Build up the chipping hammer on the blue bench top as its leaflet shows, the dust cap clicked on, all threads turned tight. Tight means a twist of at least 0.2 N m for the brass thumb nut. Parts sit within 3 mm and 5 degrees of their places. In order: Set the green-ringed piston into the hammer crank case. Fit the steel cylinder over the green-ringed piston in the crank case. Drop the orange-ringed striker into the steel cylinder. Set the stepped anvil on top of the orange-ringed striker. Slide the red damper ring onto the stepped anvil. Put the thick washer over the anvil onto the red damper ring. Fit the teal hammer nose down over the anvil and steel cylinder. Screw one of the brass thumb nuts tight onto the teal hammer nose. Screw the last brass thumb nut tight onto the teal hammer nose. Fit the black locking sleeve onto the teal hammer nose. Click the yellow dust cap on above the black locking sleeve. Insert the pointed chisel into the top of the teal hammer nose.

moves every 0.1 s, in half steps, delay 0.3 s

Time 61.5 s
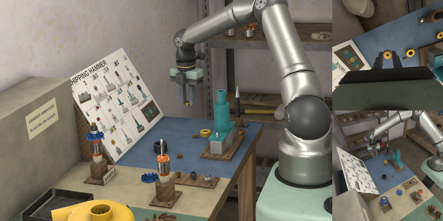C520 R509663708500600501583500445025e574570651

R525436420498470499500
R524438415497470501500
R525442413497470501500
R527446412498470499500e524454409
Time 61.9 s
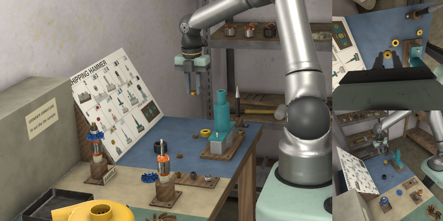C520 R514648691500600501594500465025e581556636

R528450410498470499500e516456397
R525458411498470499500e498456382
R520476426498476499500e480466391
R516492444498484499500e457478400
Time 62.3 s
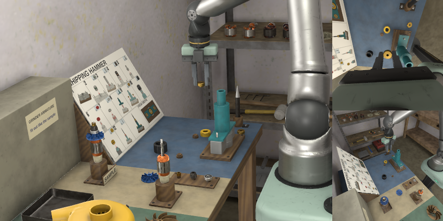C520 R519637675500600501599500485025e585547621

R514500454498486499500e422486385
R512502455498486499500e403498380
R511522457500484500500e435504415
R513558458500476500500
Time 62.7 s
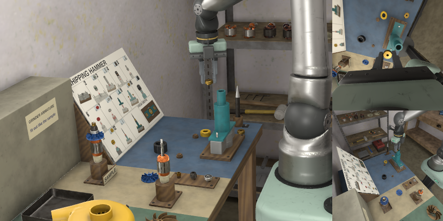C520 R524631659500600500600500502025e581540596

R513582469500472500500
R508586484500474500500
R501582496500476500500e583506625
R497578501499478502500e570518629
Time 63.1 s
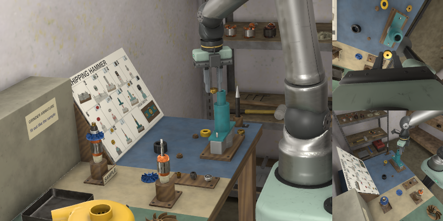C520 R526638649500600500599500517025e568540579

R496572501501480503500e537522605
R499554497502486501500e512516566
R501534498500492500500
R500514500
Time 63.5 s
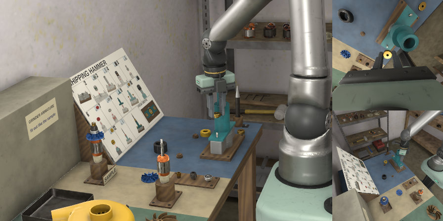C520 R527658647500600499593500537025e583542607

hold
hold
hold
R500506500
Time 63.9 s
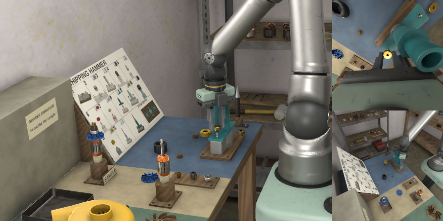C520 R527665646500600499591500542025e584544613

R500514500
R500516500
R500514500
R500514500
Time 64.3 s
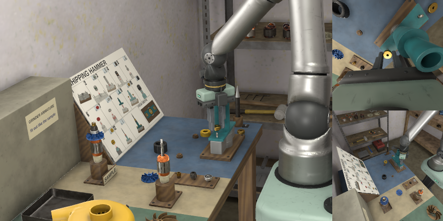C520 R527666647500600500591500542025e584544614

R500514500
R500510500
hold
hold
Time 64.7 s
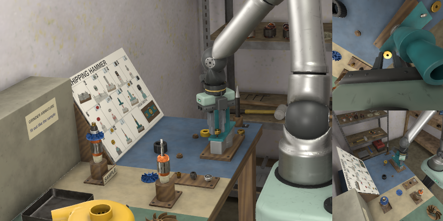C520 R527669647500600499591500542025e583546617

R500502500502544501500
R498502499502590501500
R498502499500604500500
R500502500500596500500
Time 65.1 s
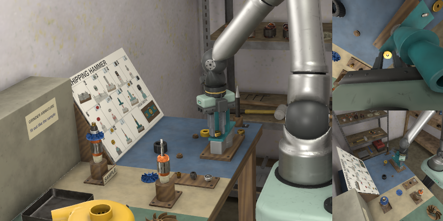C520 R527670647500600500591500542025e583546618

R500502500500560500500
R500502500500522500500
hold
hold
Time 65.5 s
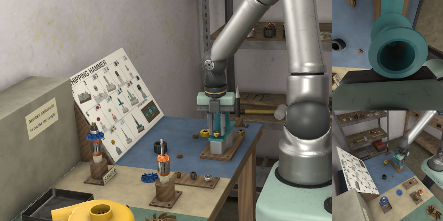C520 R527670647500600500595500468025e577544612

R500500500
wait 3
R500500500500500500510
R500500500500500500503
hold
R497500490
R492500480
R495500479
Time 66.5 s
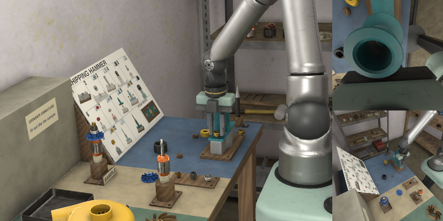C520 R527670647500600500593500464025e577544612

R505500487
R515500516
R524500547498500499500
R517500548
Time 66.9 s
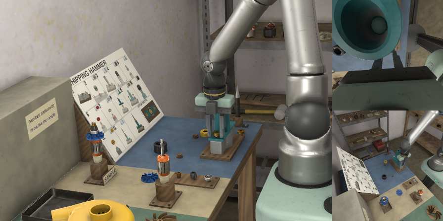C520 R526670643500600501593501464029e576543609

R498500523
R478500484
R475500451
R483500452
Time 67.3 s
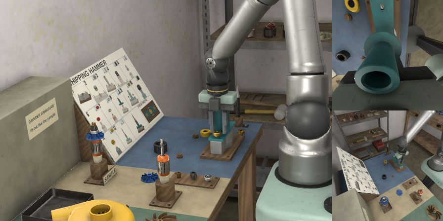C520 R528670651500600500593500464028e578544614

R502500477
R521500518
R527502550
R515500548
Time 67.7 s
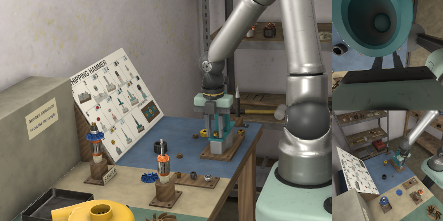C520 R526670643500600500593500464028e576543610

R494500523
R476500485
R473500452
R482500449
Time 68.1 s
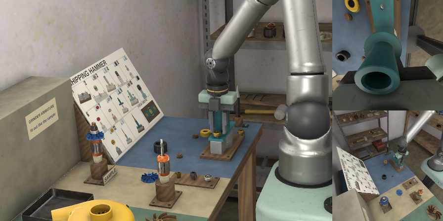C520 R528670651500600500593500464029e577545614

R505500474
R524500515
R527500548
R516500550
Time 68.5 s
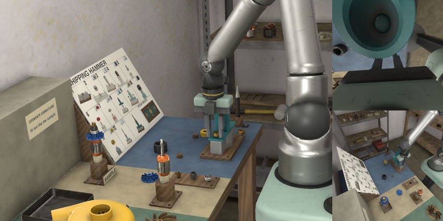C520 R526670643501600500593499464028e575543611

R495500526
R476500485
R473500452
R481500451
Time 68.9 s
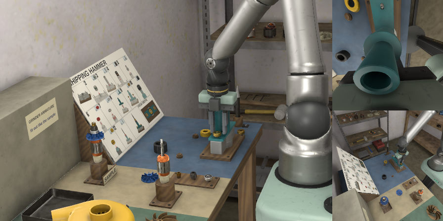C520 R528670651500600500593500464028e577545614

R505500474
R524500515e515498499
R527500548e521508525
R518500551
